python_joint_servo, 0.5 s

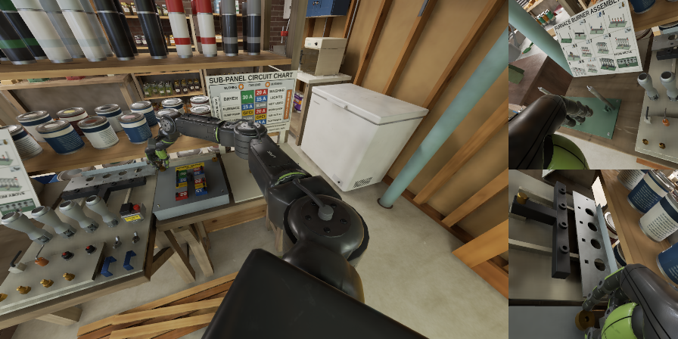R joints 84 46 -83 54 94 -53 -13, 664 -369 913, 0 3 -100, 96 29 0, 5, tips 7 33 124, 23 62 126, 6 45 70, -10 42 62, -22 41 56. L joints 102 30 -68 85 68 -96 49, 574 137 1145, 0 0 -100, -100 0 0, 96, tips 15 12 123, 21 -106 124, 4 -106 125, -13 -107 122, -28 -104 102. Torso joints 379. Base. Head -61 40. Camera 66 -76 1357, 37 -67 -64, -88 -48 0
right.servo_j([1.463, 0.809, -1.451, 0.936, 1.644, -0.923, -0.220])
right.gripper.move(0.005)
right.move_thumb(0.007, 0.033, 0.124)
right.move_index(0.023, 0.062, 0.126)
right.move_middle(0.006, 0.045, 0.070)
right.move_ring(-0.010, 0.042, 0.062)
right.move_little(-0.022, 0.041, 0.056)
left.servo_j([1.775, 0.527, -1.190, 1.481, 1.178, -1.673, 0.861])
left.gripper.move(0.096)
left.move_thumb(0.015, 0.012, 0.123)
left.move_index(0.021, -0.106, 0.124)
left.move_middle(0.004, -0.106, 0.125)
left.move_ring(-0.013, -0.107, 0.122)
left.move_little(-0.028, -0.104, 0.102)
torso.move(0.379)
base.move(0.000, 0.000, 0.000)
head.move(-1.066, 0.697)

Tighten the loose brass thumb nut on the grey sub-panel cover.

right.servo_j([1.464, 0.810, -1.453, 0.941, 1.642, -0.923, -0.215])
right.gripper.move(0.008)
right.move_thumb(0.016, 0.029, 0.124)
right.move_index(0.015, 0.065, 0.126)
right.move_middle(0.006, 0.045, 0.069)
left.servo_j([1.775, 0.529, -1.190, 1.482, 1.179, -1.673, 0.861])
